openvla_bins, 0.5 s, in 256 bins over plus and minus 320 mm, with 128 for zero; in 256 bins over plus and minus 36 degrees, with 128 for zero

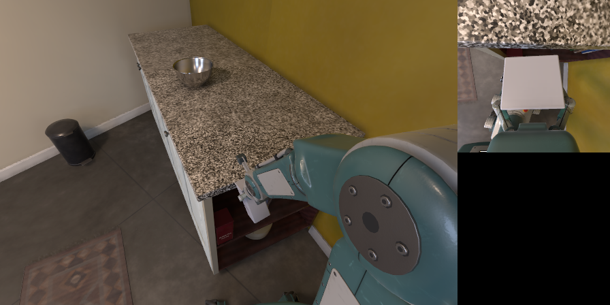R 70 127 681, -5 32 95, 88 -43 19, 59. Base. Camera 1067, 0 -72 -69

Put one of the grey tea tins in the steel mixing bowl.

104 91 111 112 139 128 181 128 128 128
